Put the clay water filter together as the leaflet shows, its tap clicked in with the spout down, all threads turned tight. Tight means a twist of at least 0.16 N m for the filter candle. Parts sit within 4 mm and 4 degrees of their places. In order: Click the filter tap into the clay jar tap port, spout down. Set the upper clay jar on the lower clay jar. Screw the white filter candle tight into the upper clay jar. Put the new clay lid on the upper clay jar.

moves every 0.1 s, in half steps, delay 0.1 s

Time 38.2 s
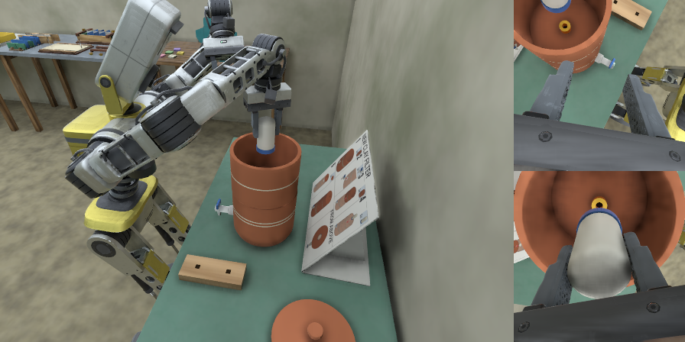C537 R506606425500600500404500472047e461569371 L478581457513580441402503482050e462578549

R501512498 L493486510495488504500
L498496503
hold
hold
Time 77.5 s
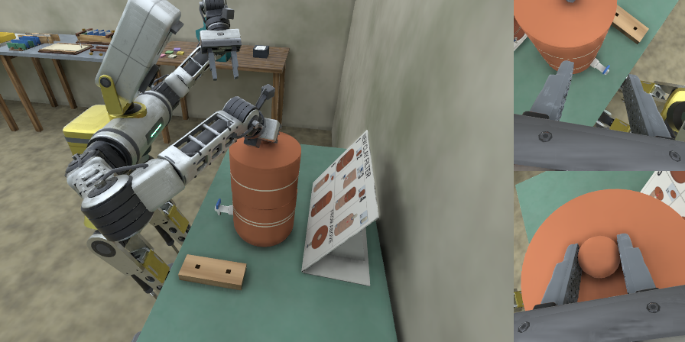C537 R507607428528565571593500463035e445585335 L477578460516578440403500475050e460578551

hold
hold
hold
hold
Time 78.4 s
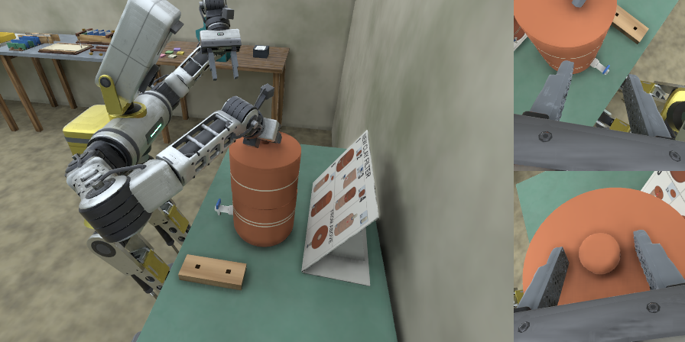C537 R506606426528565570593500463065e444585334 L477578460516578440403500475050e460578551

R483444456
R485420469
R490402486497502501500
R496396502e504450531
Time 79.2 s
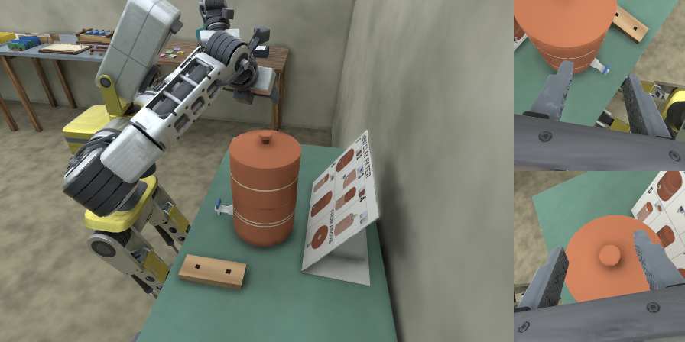C537 R503571419529566570593500462065e442572340 L477578460516578440403500475050e460578551

R505470503
R502488501
hold
hold
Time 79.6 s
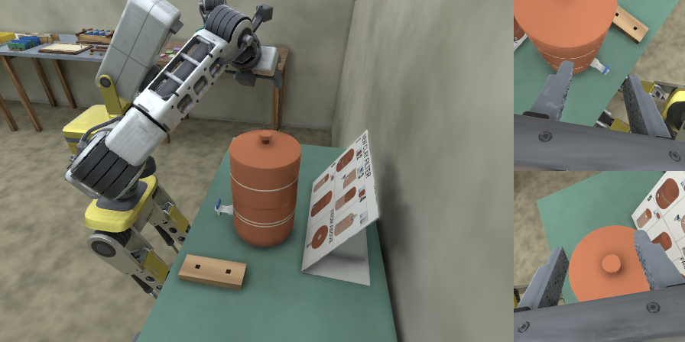C537 R503566420528566570593500463065e443570342 L477578460516578440403500475050e460578551

hold
hold
hold
hold
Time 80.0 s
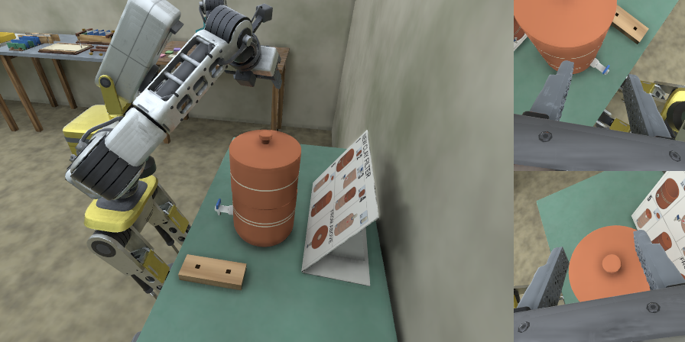C537 R504566420528566570593500463065e443570342 L477578460516578440403500475050e460578551

hold
hold
hold
hold
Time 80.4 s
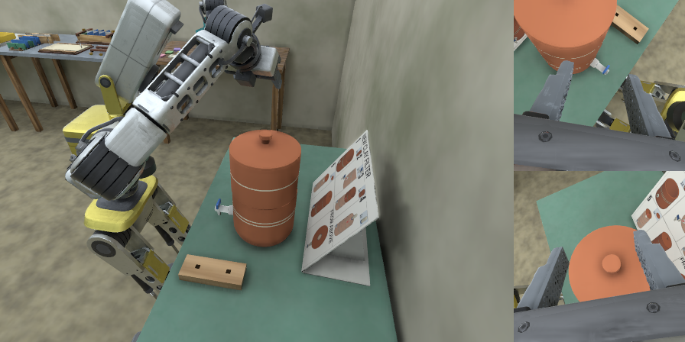C537 R504566420528566570593500463065e443570342 L477578460516578440403500475050e460578551

done
